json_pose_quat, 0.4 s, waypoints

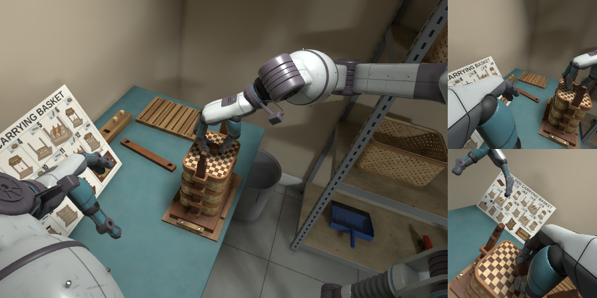R 597 -129 228, 1 0 -100, 99 17 1, 19, tips 20 39 153, 34 79 155, 9 76 154. L 742 134 256, -47 -35 -81, -61 80 0, 119, tips 21 26 145, 30 -142 146, 5 -143 148. Base. Camera 487 456 795, 10 -71 -69, -95 -28 15
{"right": {"position": [0.597, -0.129, 0.228], "rotation": [0.002, 0.646, 0.764, 0.003], "gripper": 0.019, "thumb": [0.020, 0.039, 0.153], "index": [0.034, 0.079, 0.155], "middle": [0.009, 0.076, 0.154]}, "left": {"position": [0.742, 0.134, 0.256], "rotation": [0.292, 0.305, -0.901, 0.098], "gripper": 0.119, "thumb": [0.021, 0.026, 0.145], "index": [0.030, -0.142, 0.146], "middle": [0.005, -0.143, 0.148]}, "base": [0.000, 0.000, 0.000]}

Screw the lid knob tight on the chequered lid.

{"right": {"position": [0.599, -0.128, 0.230], "rotation": [0.000, 0.536, 0.844, -0.001], "thumb": [0.020, 0.037, 0.153], "index": [0.034, 0.080, 0.155], "middle": [0.010, 0.076, 0.154]}, "left": {"position": [0.743, 0.134, 0.256], "thumb": [0.022, 0.026, 0.145], "middle": [0.006, -0.142, 0.148]}, "base": [0.000, 0.000, -0.001]}
